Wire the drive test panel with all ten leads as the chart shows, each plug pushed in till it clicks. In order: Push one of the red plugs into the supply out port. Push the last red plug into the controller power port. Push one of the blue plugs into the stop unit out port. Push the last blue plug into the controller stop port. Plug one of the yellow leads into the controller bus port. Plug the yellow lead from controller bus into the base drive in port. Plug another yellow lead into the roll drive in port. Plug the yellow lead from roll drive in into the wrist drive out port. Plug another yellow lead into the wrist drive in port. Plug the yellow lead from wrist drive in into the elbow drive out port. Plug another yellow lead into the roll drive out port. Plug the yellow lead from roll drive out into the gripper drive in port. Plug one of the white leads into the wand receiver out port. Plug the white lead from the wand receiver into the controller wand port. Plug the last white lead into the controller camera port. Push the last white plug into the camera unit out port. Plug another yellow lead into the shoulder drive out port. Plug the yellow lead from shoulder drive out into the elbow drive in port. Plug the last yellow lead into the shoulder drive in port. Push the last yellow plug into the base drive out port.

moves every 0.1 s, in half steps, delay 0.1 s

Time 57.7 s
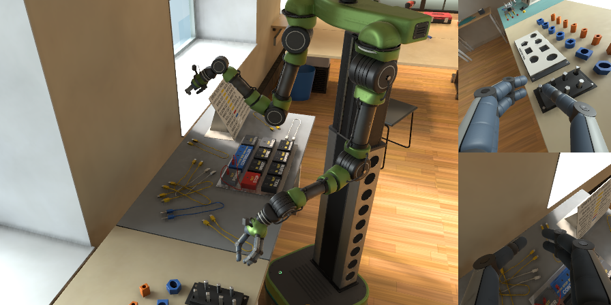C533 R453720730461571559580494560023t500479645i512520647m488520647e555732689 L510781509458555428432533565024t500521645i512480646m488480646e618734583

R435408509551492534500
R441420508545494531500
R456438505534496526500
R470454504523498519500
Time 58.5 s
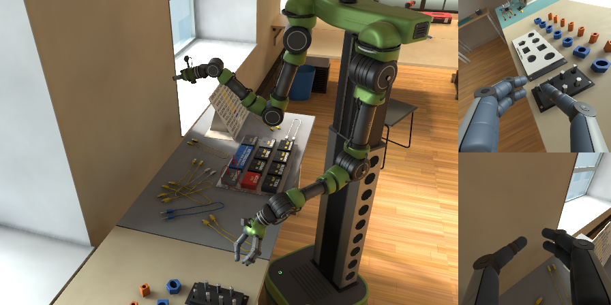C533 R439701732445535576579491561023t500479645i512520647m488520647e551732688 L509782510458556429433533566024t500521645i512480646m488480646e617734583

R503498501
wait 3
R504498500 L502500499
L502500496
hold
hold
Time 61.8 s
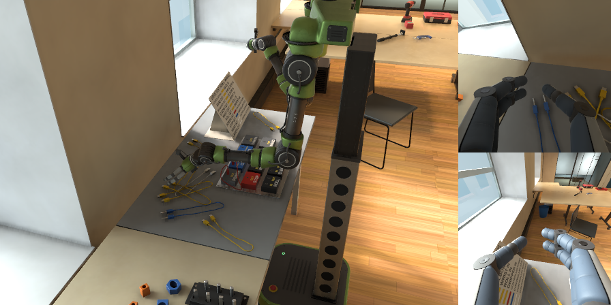C533 R539701837515535592599491488023t500479645i512520647m488520647e587732725 L430782630419556480499534594024t500521645i512480646m488480646e558734604

hold
hold
hold
L502510499
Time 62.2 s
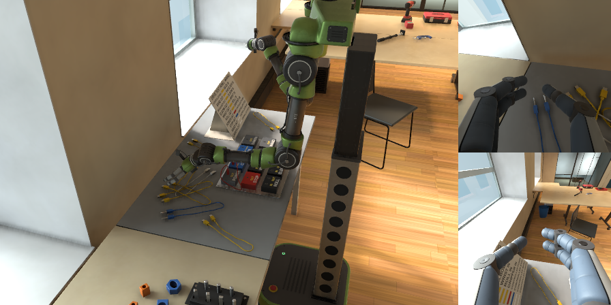C533 R539701836515535593599491488023t500479645i512520647m488520647e587732725 L430782629419556480499533594024t500521645i512480646m488480646e558734604

L502524499
L503548501
L501570502
L502594503
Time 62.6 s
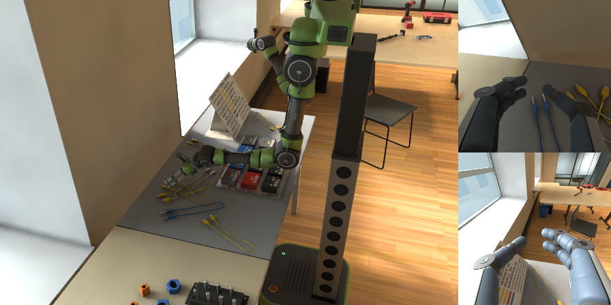C533 R539701836515535593599491488023t500479645i512520647m488520647e587732725 L430787629419556480499533594024t500521645i512480646m488480646e558734604

L502610503
L504610502
L504600502
L503576501502502499500
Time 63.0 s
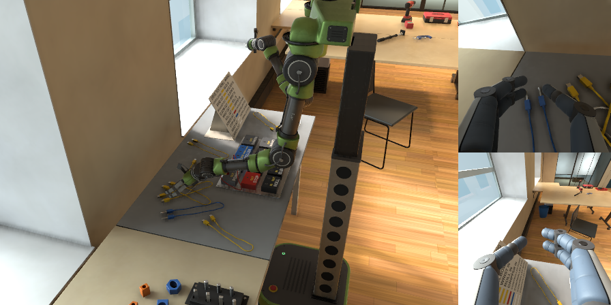C533 R539701836515535593599491488023t500479645i512520647m488520647e587732725 L430803630419556480499533594024t500521645i512480646m488480646e553733605

L503554501
L503530498
L503514498
L503504498500500500500
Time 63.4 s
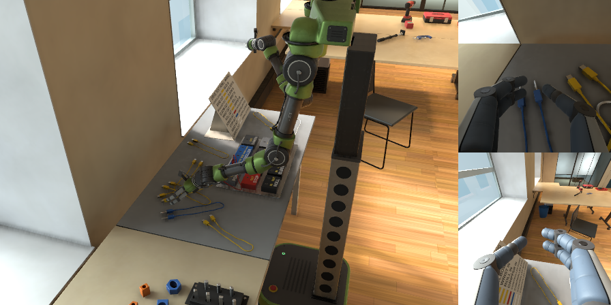C533 R539701836515535593599491488023t500479645i512520647m488520647e587732725 L430812630419556481500533594024t500521645i512480646m488480646e548733606

hold
hold
hold
L500508496500498500500
L499520494500496500500
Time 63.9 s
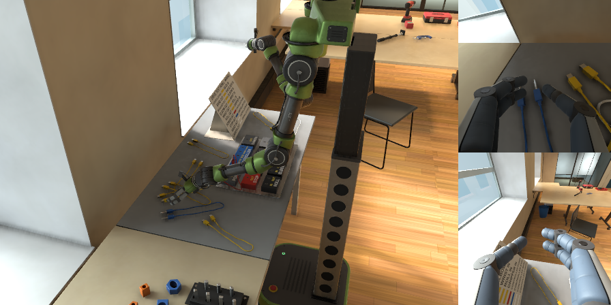C533 R539701836515535593599491488023t500479645i512520647m488520647e587732725 L430812630419556480500533594024t500521645i512480646m488480646e548733607

L498536492500494500500
L498548492500492500500
L500552493
L501550495500494500500t500498500i500503500m500503500
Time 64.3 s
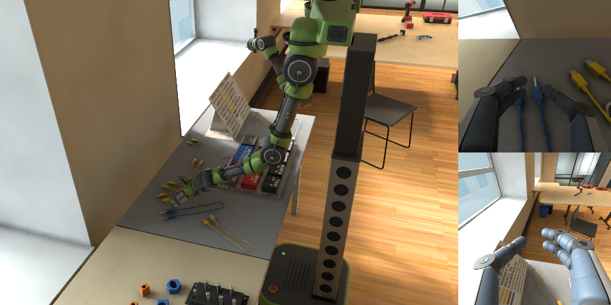C533 R539701836515535593599491488023t500479645i512520647m488520647e587732725 L429818629420556478497533594024t500521645i512480646m488480646e544732607

L502540496t500497499i500502499m500502499
L502528496t500498500i500502500m500502500
L502516496
L503508498t500494498i500504499m500504499
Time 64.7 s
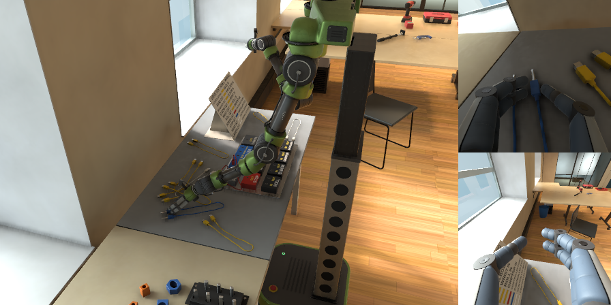C533 R539701836515535593599491488023t500479645i512520647m488520647e587732725 L429824629420556476495533594020t500519645i512482646m488482646e538730609

L502504499t500500501i500499500m500499500
Lt500495498i500504499m500504499
Lt500491497i500507498m500507498
Lt500490496i500508498m500508498
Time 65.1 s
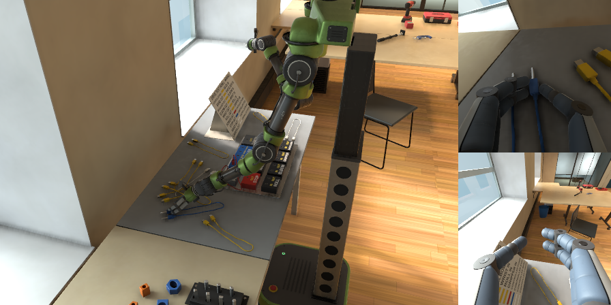C533 R539701836515535593599491488023t500479645i512520647m488520647e587732725 L430825629421556476495533594014t500515644i512484645m488484645e536730610

Li500506498m500507498
Lm500508497
Lt500494498i500503499m500510497
Lm500511497
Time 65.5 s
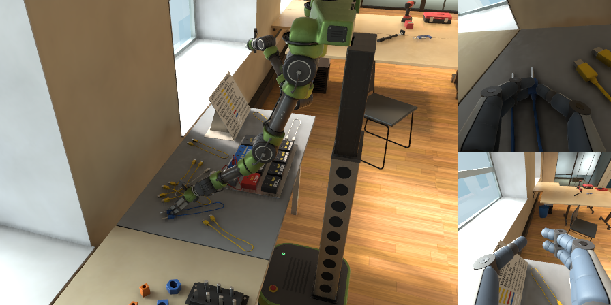C533 R539701836515535593599491488023t500479645i512520647m488520647e587732725 L429826629421556476495533594006t500511643i512491643m488485646e536730610

Lt500493498i500503500
Lm500511496
Lt500492497i500502500m500512496
Lt500491497i500502499m500513495
L502496499t500488495i500505498m500516494
L502488499t500481490i500510495m500523490
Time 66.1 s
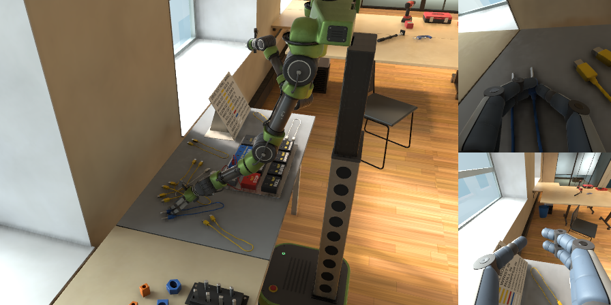C533 R539701836515535593599491488023t500479645i512520647m488520647e587732725 L429825629421556476495533594003t500510643i512495643m488485646e536730610

L502478499t500480489i500510495m500524489
L502456499i500508496m500526488
L503436501
L507410503499500503500
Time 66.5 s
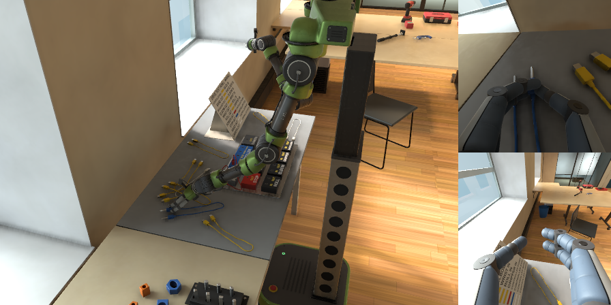C533 R539701836515535593599491488023t500479645i512520647m488520647e587732725 L429822629421556476495533594000t500508642i512501640m488484646e539731609

L511390507499500505500i500505498
L516372511498500508500
L519360516496500509500
L521352520496498509500
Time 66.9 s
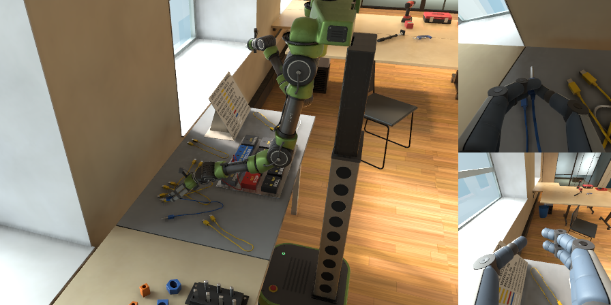C533 R539701836515535593599491488023t500479645i512520647m488520647e587732725 L431805631419554477495533594000t500508642i512501640m488484646e551733606

L522350524497498511500
L522348524497498511500t500482491m500527487
L522348524496500512500
L523348523496500512500
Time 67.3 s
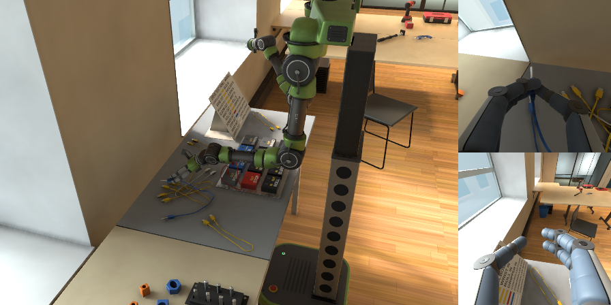C533 R539701836515535593599491488023t500479645i512520647m488520647e587732725 L434782635417549475493535594000t500508642i512501641m488484646e561734604

L522348524496500512500
L518348522497500511500
L512348520497500511500
L505348516497500511500
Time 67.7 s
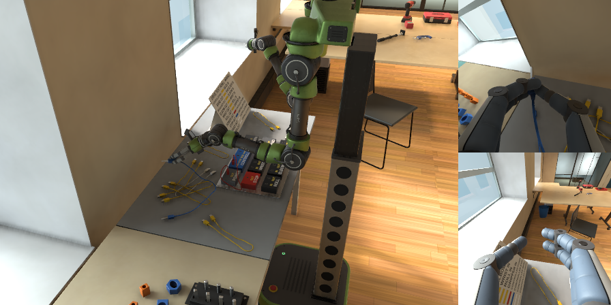C533 R539701836515535593599491488023t500479645i512520647m488520647e587732725 L437758639414544475491536593000t500508642i512501641m488484646e566734602

L498348515497498511500
L491346512497498511500
L489346513496500509500m500528486
L490346511496500509500
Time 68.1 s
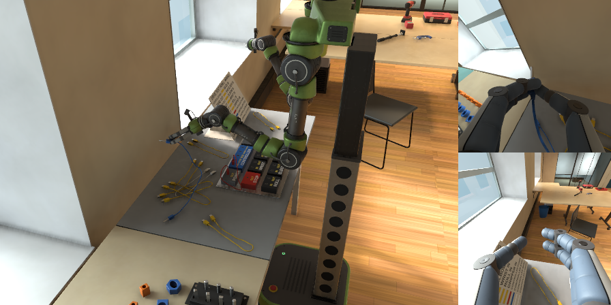C533 R539701836515535593599491488023t500479645i512520647m488520647e587732725 L436734641411538474489537592000t500508642i512501641m488484646e562734604

L490346511498500508500
L490344511498500508500
L488344512499500510500
L488344512497500511500
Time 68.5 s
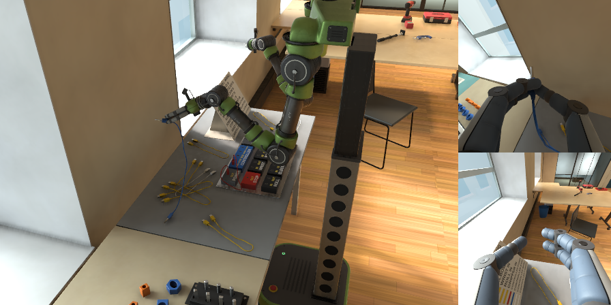C533 R539701836515535593599491488023t500479645i512520647m488520647e587732725 L434710644410534474487538592000t500508642i512501641m488484646e552733609

L487346510496498509500
L489346509496498509500
L489348509498500508500t500483492m500529486
L491358508498500508500
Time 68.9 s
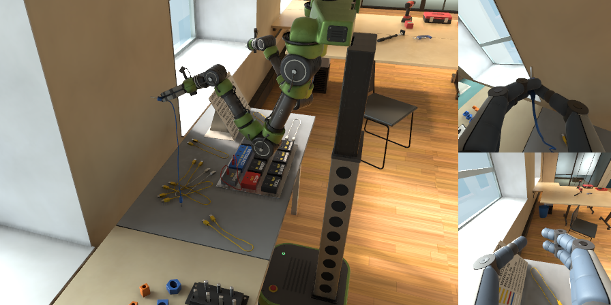C533 R539701836515535593599491488023t500479645i512520647m488520647e587732725 L432685646408529473485539591000t500508642i512501641m488484646e537729617

L491374508498500508500
L494402506
L498430504
L500458500499500503500
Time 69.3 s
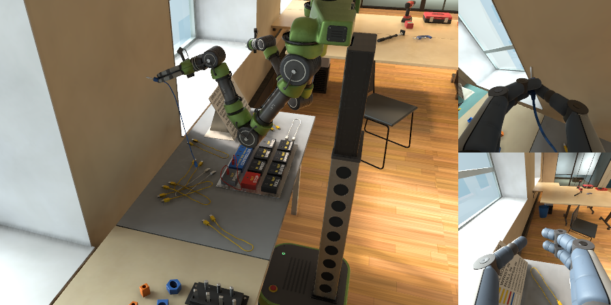C533 R539701836515535593599491488023t500479645i512520647m488520647e587732725 L430667647407525472484539591000t500509643i512501640m488485646e523722625

hold
hold
hold
hold
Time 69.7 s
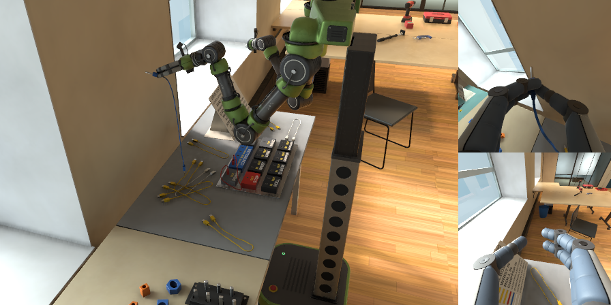C533 R539701836515535593599491488023t500479645i512520647m488520647e587732725 L430663648407524472483539591000t500509643i512501640m488485646e519719628

hold
hold
Li500506497m500529485
hold
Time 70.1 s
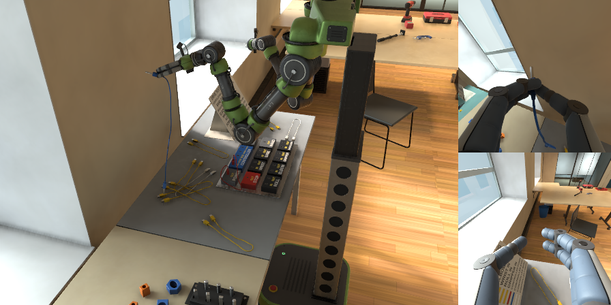C533 R539701836515535593599491488023t500479645i512520647m488520647e587732725 L430663648407524472483539591000t500509643i512501640m488485646e519719628

hold
hold
hold
hold
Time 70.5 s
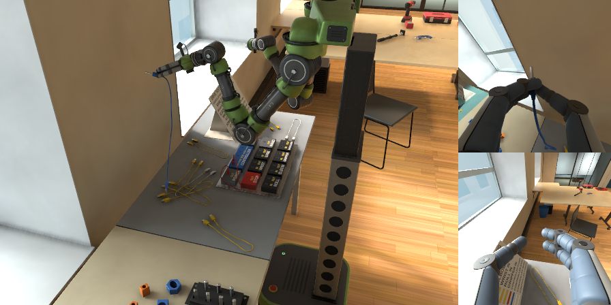C533 R539701836515535593599491488023t500479645i512520647m488520647e587732725 L430663648407524472483539591000t500509643i512502640m488485646e520719628

hold
hold
hold
hold
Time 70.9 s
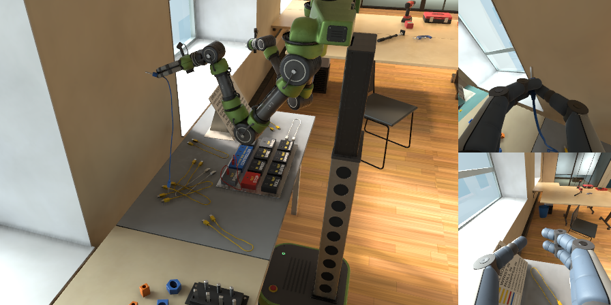C533 R539701836515535593599491488023t500479645i512520647m488520647e587732725 L430663648407524472483539591000t500509643i512502640m488485646e520719627

hold
hold
Lm500530484
hold
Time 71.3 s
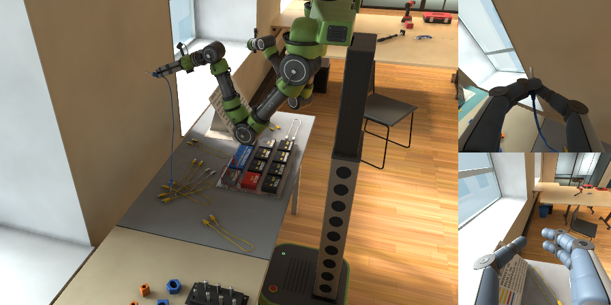C533 R539701836515535593599491488023t500479645i512520647m488520647e587732725 L430663648407524472483539591000t500509643i512502640m488485646e520719628

hold
hold
hold
hold
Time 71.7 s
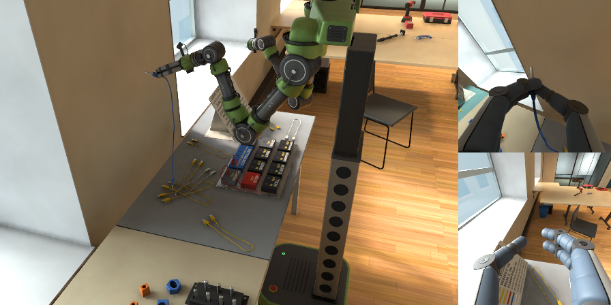C533 R539701836515535593599491488023t500479645i512520647m488520647e587732725 L430663648407524472483539591000t500509643i512502640m488485646e520719628

hold
hold
hold
hold
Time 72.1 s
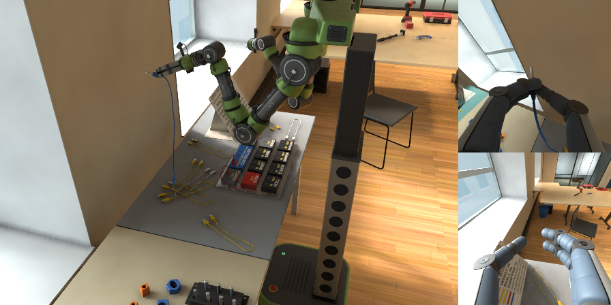C533 R539701836515535593599491488023t500479645i512520647m488520647e587732725 L430663648407524472483539591000t500509643i512502640m488485646e520719628

hold
hold
hold
hold
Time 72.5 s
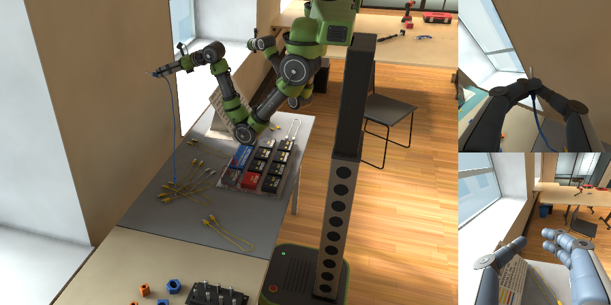C533 R539701836515535593599491488023t500479645i512520647m488520647e587732725 L430663648407524472483539591000t500509643i512502640m488485646e520719628

Lt500483492m500530483
hold
hold
hold
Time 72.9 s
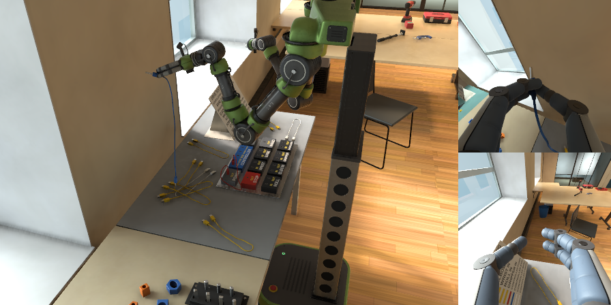C533 R539701836515535593599491488023t500479645i512520647m488520647e587732725 L430663648407524472483539591000t500509644i512502640m488485646e520719628

hold
hold
hold
hold
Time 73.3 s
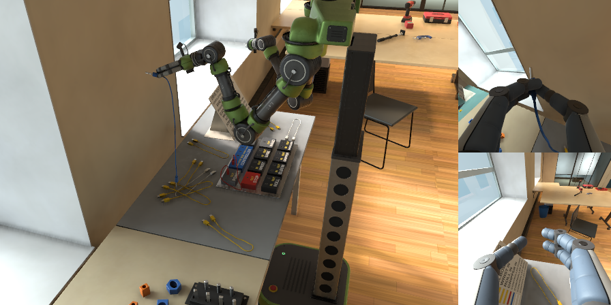C533 R539701836515535593599491488023t500479645i512520647m488520647e587732725 L430663648407524472483539591000t500509644i512502640m488486646e520719628

hold
hold
hold
hold
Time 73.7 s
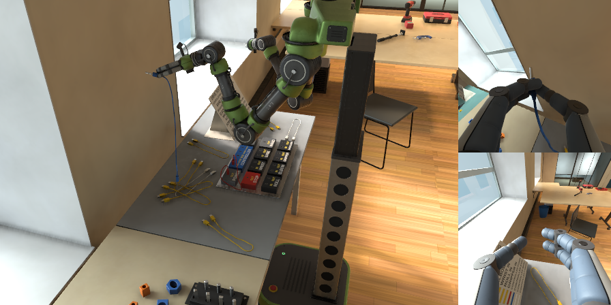C533 R539701836515535593599491488023t500479645i512520647m488520647e587732725 L430663648407524472483539591000t500510644i512502640m488486646e520719628

hold
hold
L507504493501496497500
L512510486501490497500
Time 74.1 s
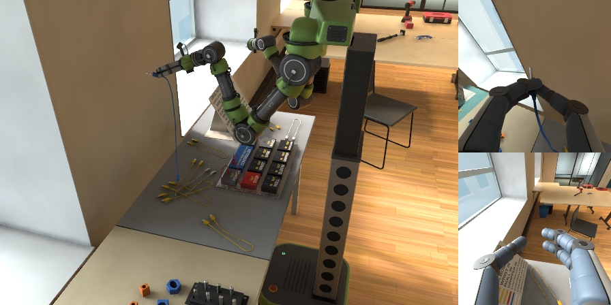C533 R539701836515535593599491488023t500479645i512520647m488520647e587732725 L430663648407524472483539591000t500510644i512502640m488486646e520719628

L523520477500480496500
L533530466500472493500
L547536455500462493500
L559542447500454493500
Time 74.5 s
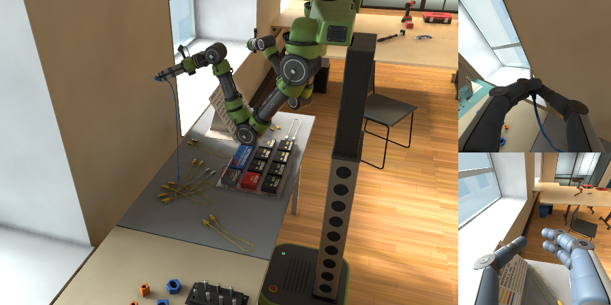C533 R539701836515535593599491488023t500479645i512520647m488520647e587732725 L433666644411527463475540588000t500510644i512502640m488486646e522720628

L570542441501450495500
L576538440502448496500
L582534438502448499500
L585530439503446501500
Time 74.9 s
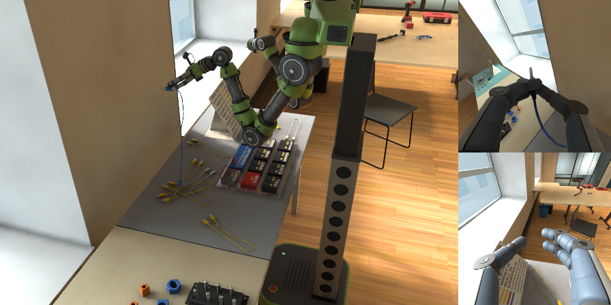C533 R539701836515535593599491488023t500479645i512520647m488520647e587732725 L444673635424529441454540579000t500510644i512502640m488486646e529724628

L590526440502446503500
L594522443501446506500
L598518445501446509500
L601514447501448513500
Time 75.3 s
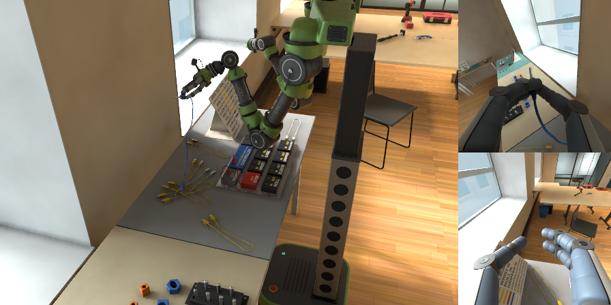C533 R539701836515535593599491488023t500479645i512520647m488520647e587732725 L458677625443529423433538564000t500510644i512503640m488486646e536727627

L604510451502448515500
L606508452502448518500
L608504455503448520500
L609502457501450525500
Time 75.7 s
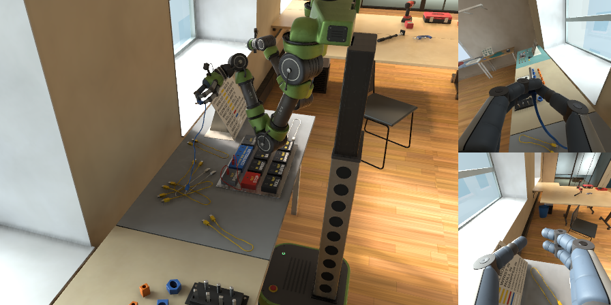C533 R539701836515535593599491488023t500479645i512520647m488520647e587732725 L475679618464526410415531543000t500510644i512503640m488486646e543729624

L610500461502452527500
L609500464502452529500
L608500467500454531500
L606502470499456533500
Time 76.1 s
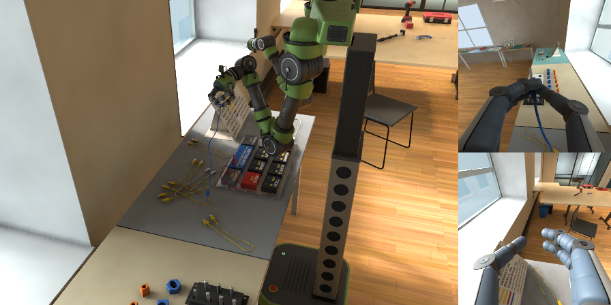C533 R539701836515535593599491488023t500479645i512520647m488520647e587732725 L492679612485523404404518520000t500510644i512503640m488486646e549731621

L596510484500468531500
L579520499500482526500
L557536517497504518500
L539552533497522511500
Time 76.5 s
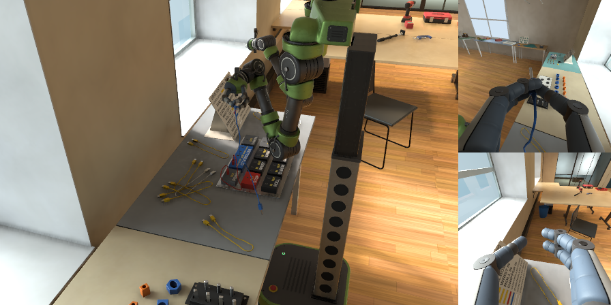C533 R539701836515535593599491488023t500479645i512520647m488520647e587732725 L507681610496522402400502504000t500510644i512503640m488486646e556733616

L525568545498536504500
L520578551496546498500
L520586551497550495500
L520590549497552490500
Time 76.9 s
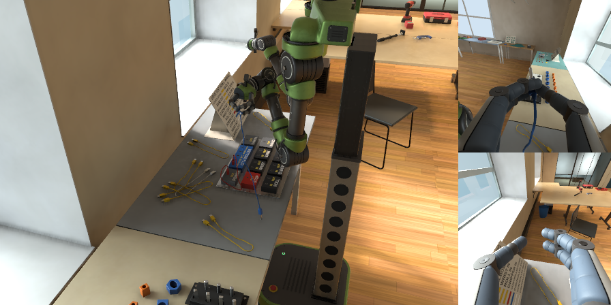C533 R539701836515535592599491488023t500479645i512520647m488520647e587732725 L510691617477519405403499523000t500510644i512503640m488486646e563734605

L517590543499548487500
L511590540498544482500
L499588536499538475500
L487590536497532469500
